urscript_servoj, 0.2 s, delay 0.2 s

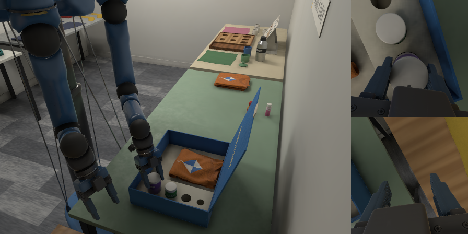R joints 41 -6 127 9 -99 -19, 388 -433 193, 39 -12 -91, -31 -95 0, 66. L joints -52 20 78 -7 -81 21, 440 -197 95, 28 -16 -95, -50 -86 0, 56. Torso joints 741. Base. Camera 791 -850 881, -31 78 -55, 93 36 -1
servoj([0.7083, -0.0968, 2.2231, 0.1628, -1.7327, -0.3354]) # right
rq_move(75) # right
servoj([-0.9030, 0.3548, 1.3591, -0.1236, -1.4096, 0.3749]) # left
rq_move(104) # left
set_torso([0.741])
set_base([0.000, 0.000, 0.0000])

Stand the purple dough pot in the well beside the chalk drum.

servoj([-0.9019, 0.3530, 1.3111, -0.1245, -1.3588, 0.3799]) # left
rq_move(117) # left
set_base([0.000, 0.000, -0.0001])
